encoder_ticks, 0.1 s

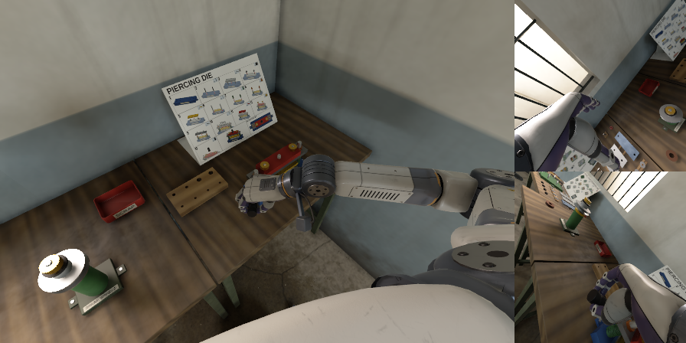R joints 34 62 -60 128 54 -38 -1, 419 -121 979, 18 15 -97, 45 86 22, 20, tips 16 28 124, 23 62 125, 6 64 125, -10 43 56, -22 41 51. L joints -1 86 58 103 92 -110 10, 358 515 1380, 0 0 -100, -100 0 0, 96, tips 15 12 123, 21 -106 124, 4 -106 125, -13 -107 122, -28 -104 102. Torso joints 812. Base. Head -20 51. Camera 122 -27 1518, 60 -22 -77, -35 -94 0
2434,2752,1362,3505,2666,1616,2032,20,16,28,124,23,62,125,6,64,125,-10,43,56,-22,41,51,2041,3030,2703,3219,3091,796,2167,96,15,12,123,21,-106,124,4,-106,125,-13,-107,122,-28,-104,102,812,0,0,2048,1817,2624

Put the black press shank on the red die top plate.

2400,2787,1391,3478,2710,1707,2074,5,16,43,120,22,56,123,6,56,122,-10,43,56,-21,40,52,2041,3030,2702,3219,3091,796,2167,96,15,12,123,21,-106,124,4,-106,125,-13,-107,122,-28,-104,102,812,0,0,2048,1818,2624
